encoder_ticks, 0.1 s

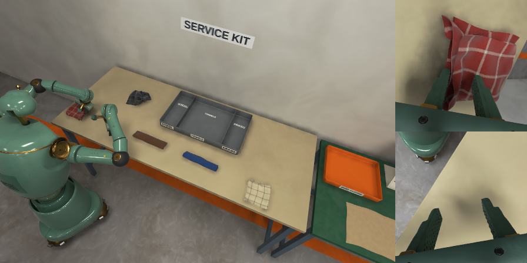R joints 138 83 -95 128 -101 118 -125, 394 -312 114, -1 26 -96, 71 68 18, 60. L joints 124 -4 -105 77 151 -132 125, 524 16 34, 1 45 -89, 0 89 45, 34. Torso joints 156. Base. Camera -287 -1095 1287, 60 17 -78, 35 -93 7
3621,2995,963,3503,902,3388,621,60,3460,2003,851,2927,3764,548,3468,34,156,0,0,2048

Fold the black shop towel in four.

3622,2995,963,3503,902,3389,622,60,3441,2054,909,2968,3716,598,3447,40,156,0,0,2048
